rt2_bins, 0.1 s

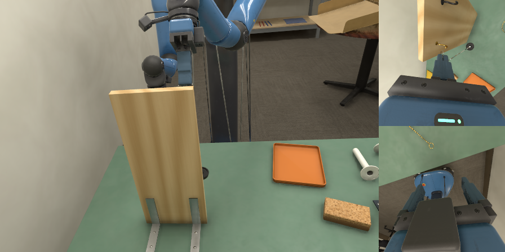R 426 -175 111, 0 0 -100, 0 -100 0, 94. L 740 24 421, 57 7 -82, -81 -10 -57, 2. Camera 1295 181 671, -80 -23 -55, -21 97 -10

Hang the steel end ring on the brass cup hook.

0 128 128 128 128 128 128 0 129 127 127 128 128 128 255
